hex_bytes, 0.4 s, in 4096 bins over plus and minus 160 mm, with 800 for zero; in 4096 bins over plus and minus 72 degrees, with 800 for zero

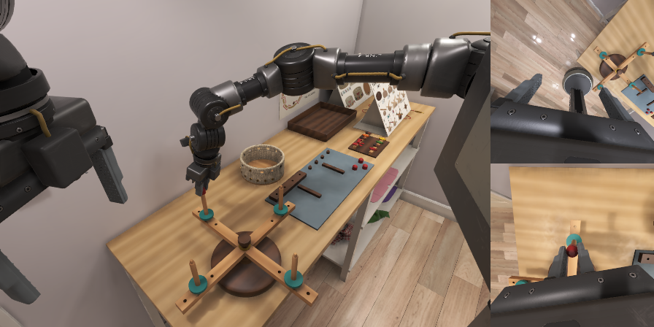R -163 536 630, -23 97 12, 46 0 89, 21. L -178 201 177, 0 100 0, 28 0 96, 110. Camera 1552, -3 58 82, 100 5 0

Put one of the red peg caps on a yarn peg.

7F6803801800800800B11800800800800800800000
